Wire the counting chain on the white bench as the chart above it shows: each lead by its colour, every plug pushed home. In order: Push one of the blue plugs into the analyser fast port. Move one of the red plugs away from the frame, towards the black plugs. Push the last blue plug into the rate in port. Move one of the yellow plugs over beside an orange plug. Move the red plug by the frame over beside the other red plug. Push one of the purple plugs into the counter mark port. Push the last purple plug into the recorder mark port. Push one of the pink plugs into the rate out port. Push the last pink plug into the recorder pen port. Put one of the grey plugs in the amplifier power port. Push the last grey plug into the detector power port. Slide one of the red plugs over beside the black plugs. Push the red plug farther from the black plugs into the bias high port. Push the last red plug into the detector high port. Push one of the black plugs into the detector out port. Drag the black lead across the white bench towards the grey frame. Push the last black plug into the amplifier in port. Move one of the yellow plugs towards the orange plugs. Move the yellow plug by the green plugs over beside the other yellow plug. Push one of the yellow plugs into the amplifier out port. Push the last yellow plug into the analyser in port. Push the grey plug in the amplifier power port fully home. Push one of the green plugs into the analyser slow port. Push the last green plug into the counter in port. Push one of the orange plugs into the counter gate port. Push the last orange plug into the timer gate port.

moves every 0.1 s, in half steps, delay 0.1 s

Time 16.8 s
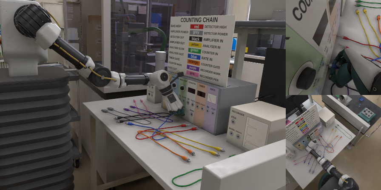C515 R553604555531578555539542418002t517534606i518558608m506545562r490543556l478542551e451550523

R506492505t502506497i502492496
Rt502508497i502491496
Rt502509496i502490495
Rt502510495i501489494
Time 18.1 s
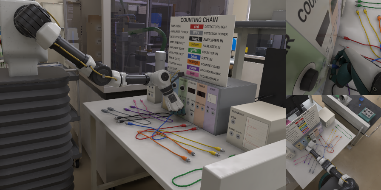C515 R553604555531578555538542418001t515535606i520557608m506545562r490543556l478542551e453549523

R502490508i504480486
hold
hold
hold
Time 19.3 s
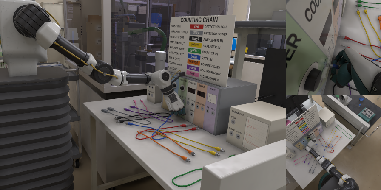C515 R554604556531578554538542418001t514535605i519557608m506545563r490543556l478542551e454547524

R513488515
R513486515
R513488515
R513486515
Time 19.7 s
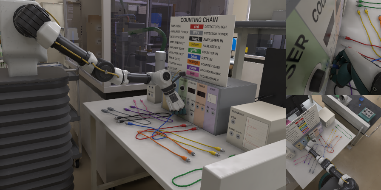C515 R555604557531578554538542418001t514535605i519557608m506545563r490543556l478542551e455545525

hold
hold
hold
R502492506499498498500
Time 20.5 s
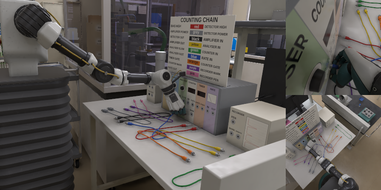C515 R555604557531578554537542417001t515535606i518557608m506545564r490543557l478541551e455546525

Rt503492501i499509500m500499507r500498507l501498507
Rt502491502i499508501m500500505r500499505l500499505
Rt500496500i499503500m500499504r500501504l500500504
Rt499500500m500500503r500500502l500500501
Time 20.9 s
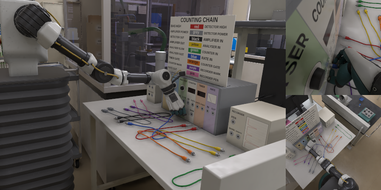C515 R555604557531578554538542418013t518527607i517567608m506543573r490540565l479539559e454546525

Rt500501500i500499500
Rt500501500m500501502
R498498501
hold
Rm499501502
hold
R496496501
R495494497
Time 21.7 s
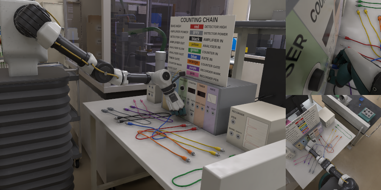C515 R555604557531578554538542418012t517528606i517566608m506544574r490540566l479539560e454546525

R490488493t500499500i500501500
R485480486
R476470474499500498500m500500499
R466462462497502497500
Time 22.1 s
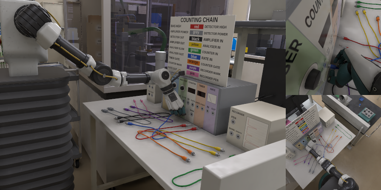C515 R553603555531578554538542418013t517527606i517567608m506544576r490540566l479539560e452549523

R460454447493506496500t500498500i500501500
R460448433488510493500
R462454419482516489500
R463470409475522486500
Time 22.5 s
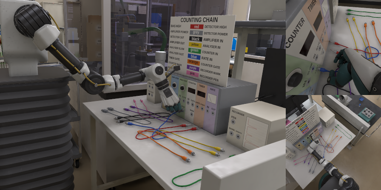C515 R546594545535580549536537414015t517526606i517568608m506544575r490540566l479539560e444559518

R466490410473526485500
R470510419473524487500
R473520437476518490500
R481520458484512494500
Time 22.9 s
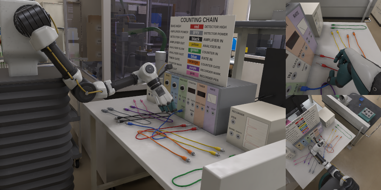C515 R540592526549582529524519405016t517525606i517568608m506544575r490540566l479539560e436566512

R487512477491506496500
hold
hold
R498496501
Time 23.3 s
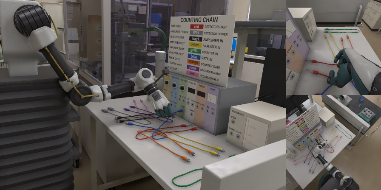C515 R537596519552583519519511402016t517525606i517568608m506544575r490540566l479539560e433569510

hold
B500499501
B500493506
B500482516
B500470527
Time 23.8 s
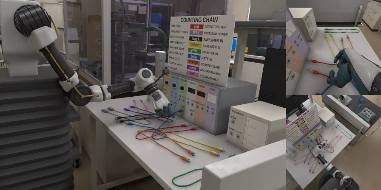C515 R538595520552583519520510403016t517525606i517568608m506544575r490540566l479539560e433569509

B500462534
B500459537
B500460536
B500467529
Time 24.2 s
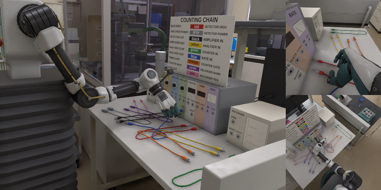C515 R545596522550583524529511405016t517525606i517568608m506544575r490540566l479539560e442569502

B499478520
hold
hold
hold
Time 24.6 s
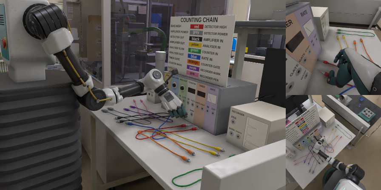C515 R550596523548583528535511407016t517525606i517568608m506544575r490540566l479539560e448568498

hold
hold
hold
hold
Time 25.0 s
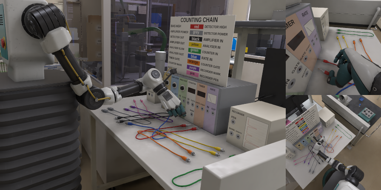C515 R549596524549583527535510407016t517525606i517568608m506544575r490540566l479539560e448569497

hold
hold
R502500499498500499500
R512508497496502499500
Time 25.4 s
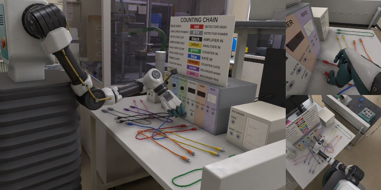C515 R550596524549583527535511407016t517525606i517568608m506544575r490540566l479539560e448569497

R524516495494502500500
R530522495491502498500
R532526495489502499500
R530524495489502499500
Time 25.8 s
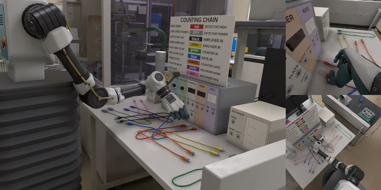C515 R554599523549584523533506406016t517525606i517568608m506544575r490540566l479539560e451567498

R522516496491500498500
R512510497
R506502498498500499500
hold
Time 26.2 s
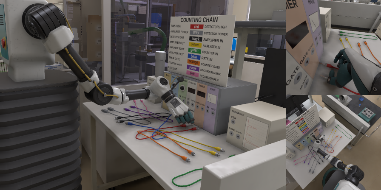C515 R559604522550585518533501406016t517525606i517568608m506544575r490540566l479539560e456564499

R498496499
hold
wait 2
R506504498502500501500
R515512494507498502500
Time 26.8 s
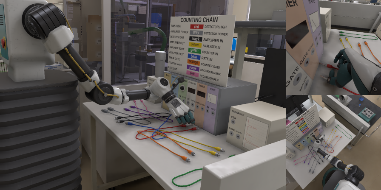C515 R560604522550585518533500406016t517525606i517568608m506544575r490540566l479539560e456564499

R524522491511496503500
R528530488514494504500
R522530491509496504500
R511528495507498502500
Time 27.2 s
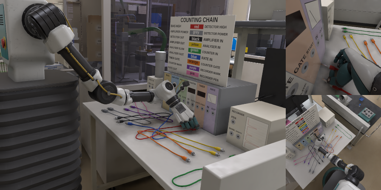C515 R565610520547585525535508407016t517525606i517568608m506544575r490540566l479539560e460562498

R502520499
R499512498
R498504499
hold
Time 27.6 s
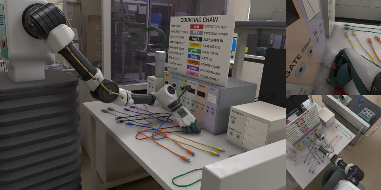C515 R566614519547584527536510407015t517525606i518568607m506544575r490540566l479539560e462561497

Ri499501501
Rt500505500i500496501
hold
Ri500496501
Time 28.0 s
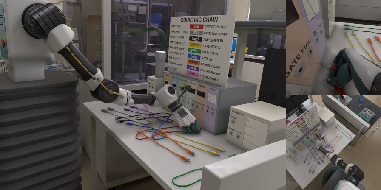C515 R566614519547584527536510407012t517527607i518566607m506544574r490540566l479539560e462561497

Rt500502500i500495500
Rt500502500i500495500
Rt500502500i500495500
Rt500503500i500495500
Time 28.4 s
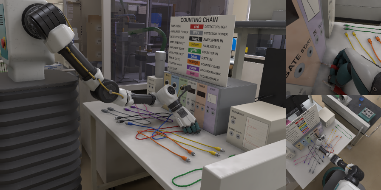C515 R566614519547584527536510407006t517531607i518561608m506544574r490540566l479539560e462561497

Rt500503500i500495500
Rt500499500i500499500
Rt501504497i501495497m500500499r500500499l500500499
Rt501511494i502490494m501500497r500500497l501500497
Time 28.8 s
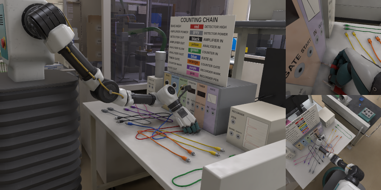C515 R566614519546584527536510407004t517532607i518558608m506544574r490540566l479539560e462561497

Rt502516491i503486491
Rt502516492i503485491m500500497r500500497l501501497
Rm500500497r500500497l501500497
R497500503m500500497
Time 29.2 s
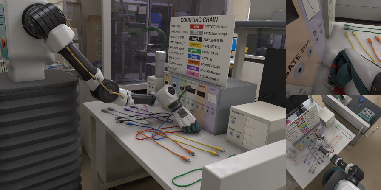C515 R566614519546585527536510407001t518534606i519557607m506544571r490540563l479539557e462561497

Rm500500497r500500497l500500498
Rm500500497l500500498
Rm500500497r500501497l500500498
hold
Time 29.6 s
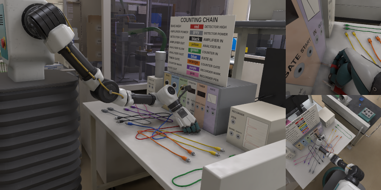C515 R566614519547584527536510407001t518534606i519558608m506544566r490540559l479539553e462561497

Rm500500497r500501498l500501498
R496496501
R496492501
R492482502500498500500m500501499r500501499l500501499
R487468506500494500500t501511494i502488493
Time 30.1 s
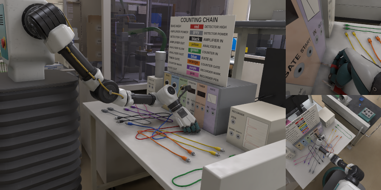C515 R566614519546584527536510407001t518534606i519557608m507544563r490541557l479540552e462561497

R478460509499484498500t501506497i501492496m500501499l500501499
R465456514499474498500r499501499
R452454522499462498500l500501500
R441454527499452498500r499501499
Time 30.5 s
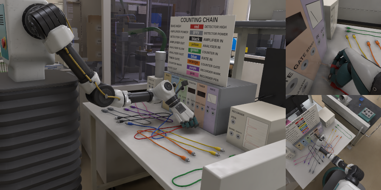C515 R562607521544584532545510411002t518534606i519557608m506545562r490542556l478541551e457565494

R431458528499442498500i501493496r500501500
R427464528499440498500t500508496i501492495
R424472524501438496500t501509495i502490494
R425478520501440496500t501511494i502489493
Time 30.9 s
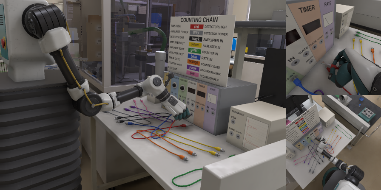C515 R549599527530584545574509434002t518534606i518557608m506545562r490543556l478542551e445573486

R424482518499440496500t501512493i502488492
R424484518499440496500t501514492i503486491
R423490514499438496500t502515491i502485490
R423494508501438496500t503516491
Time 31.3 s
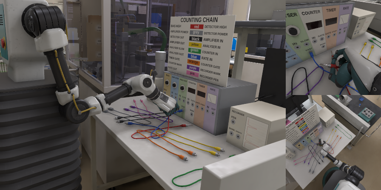C515 R533596532512584554595506470002t517534606i524557608m506545562r490543556l478542551e434577477

R425500499501438498500
R424508491499438498500
R424516482499438498500
R424520476499438498500
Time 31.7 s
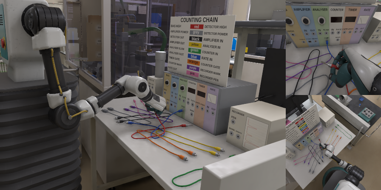C515 R517596532491584554599503512001t517535606i518557608m506545562r490543556l478542551e430577463

R425526472499438498500
R426532467499438498500
R431540464499442498500
R439540462499452498500
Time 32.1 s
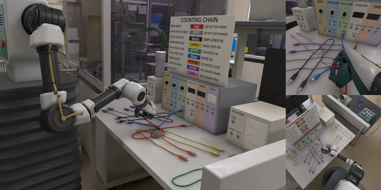C515 R501601526471585545585501553001t517535606i518557608m506545562r490543556l478542551e430573444

R450540465500464500500
R457536467500476500500
R467530474500486500500
R473524479t502511494i502489493
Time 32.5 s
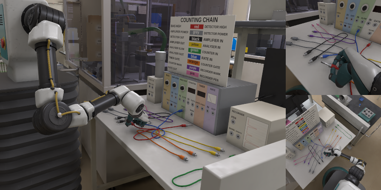C515 R489609519461585536567500574001t517535606i518557608m506545562r490543556l478542551e431567431

R482516487t502506497i502493496
R487510491501500502500
R493504496t501507497i502492496
hold
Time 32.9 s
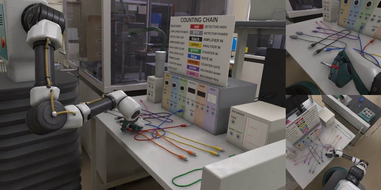C515 R485613515460585535565500576002t518534606i519557608m506545562r490543556l478542551e428565428

hold
Rt501509496i501490495
Rt501511495i501489494
Rt502513494i502487493
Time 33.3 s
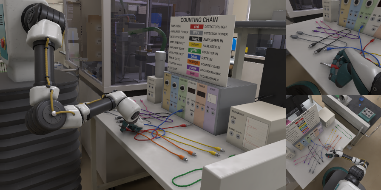C515 R485614515460585535565500576002t517534606i520557608m506545562r490543556l478542551e428565427

Rt501511495i501488494
Rt502508497i502492496
R499498502t501505498i501495497m500500502r500500501l501499501
Rt501499499i500503498m500499507r500499502l501498503
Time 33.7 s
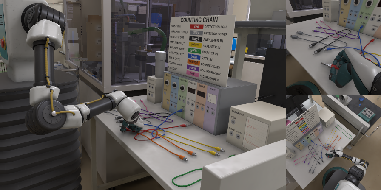C515 R485614515460585535565500576002t517534606i518557608m506545562r490543556l478542551e428565427

Rt500493500i498510499m500500508r500498505l501497506
R498496501t500493500i499511500m500500506r500498508l500499505
Rt500492501i499509501r500499507l500499504
R499498502t500496500i500503500m500499504r500499506l500500504
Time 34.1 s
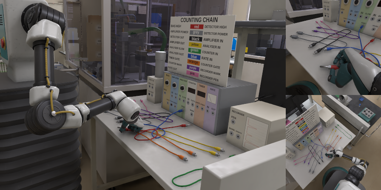C515 R484613515460585535565500576011t517529606i517565607m507545570r490541561l479539556e428565427

Rt500499500r500500504l500500504
Rl501500504
Rl501500503
hold
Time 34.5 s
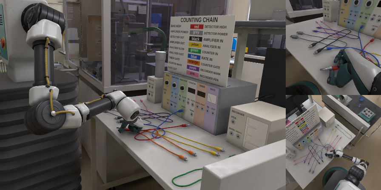C515 R484613514460585535565500576016t517525606i517569608m507544574r490540567l479539560e428565427

hold
Rr500500499
hold
hold
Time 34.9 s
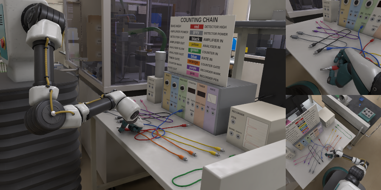C515 R484613515460585535565500576015t517526606i517569608m507544574r490540568l479539562e428565427

Rr500500499l500500499
hold
R501494502r500500499
R501486504l499500499
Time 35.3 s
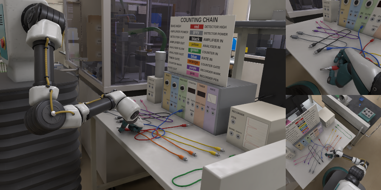C515 R484613515460585535565500576015t517526606i517569608m507544574r490540567l479539561e428565427

R502470506500498500500r500500499
R503456512499494498500l500500499
R510448520499486496500
R518450534497476497500
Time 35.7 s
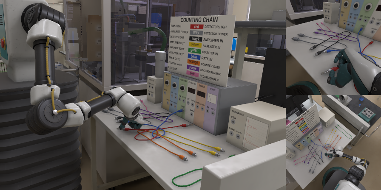C515 R485609515460585534564500577015t517526606i517569608m507544574r490540566l478539560e430564425

R530468545495462497500
R537486556495454497500
R534502559498450501500r500500501
R525508557501454504500
